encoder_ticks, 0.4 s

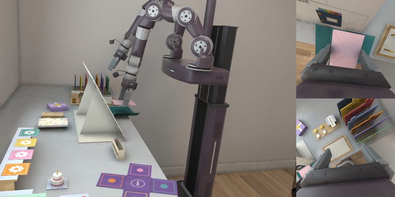R joints 15 -13 64 102 56 -2 129, 416 -293 1024, 44 -15 -88, -35 -94 -1, 94. L joints -33 33 41 95 102 -8 113, 392 9 889, 21 2 -98, 6 -100 0, 87. Torso joints 797. Base. Camera 689 1392 1278, -29 -92 -25, -96 28 9
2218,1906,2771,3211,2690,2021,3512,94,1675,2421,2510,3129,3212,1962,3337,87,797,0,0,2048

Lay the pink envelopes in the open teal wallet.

2218,1907,2768,3213,2691,2020,3512,94,1676,2480,2499,3091,3222,1972,3338,82,797,0,0,2048
